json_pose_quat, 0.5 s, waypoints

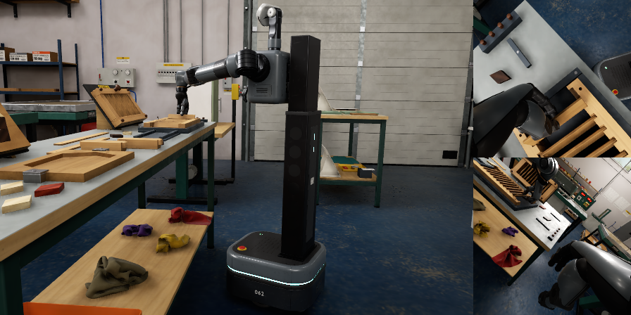R 402 -482 994, 0 1 -100, 87 50 1, 52, tips 17 12 124, 27 81 125, 6 81 125, -16 81 121. L 595 5 914, -27 66 -71, -27 65 71, 0, tips 16 -39 123, 24 -55 125, 6 -56 124, -14 -43 57. Base. Camera -727 1844 1051, 46 -87 -17, -88 -47 2
{"right": {"position": [0.402, -0.482, 0.994], "rotation": [0.000, -0.500, -0.866, -0.004], "gripper": 0.052, "thumb": [0.017, 0.012, 0.124], "index": [0.027, 0.081, 0.125], "middle": [0.006, 0.081, 0.125], "ring": [-0.016, 0.081, 0.121]}, "left": {"position": [0.595, 0.005, 0.914], "rotation": [0.074, 0.179, -0.906, -0.377], "gripper": 0.000, "thumb": [0.016, -0.039, 0.123], "index": [0.024, -0.055, 0.125], "middle": [0.006, -0.056, 0.124], "ring": [-0.014, -0.043, 0.057]}, "base": [0.000, 0.000, 0.000]}

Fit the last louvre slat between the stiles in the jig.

{"right": {"index": [0.027, 0.082, 0.125], "middle": [0.006, 0.082, 0.125], "ring": [-0.016, 0.082, 0.121]}, "left": {"position": [0.587, 0.027, 0.891], "rotation": [0.074, 0.179, -0.906, -0.376], "thumb": [0.021, -0.063, 0.113], "index": [0.023, -0.041, 0.119], "middle": [0.006, -0.045, 0.119], "ring": [-0.013, -0.043, 0.057]}}
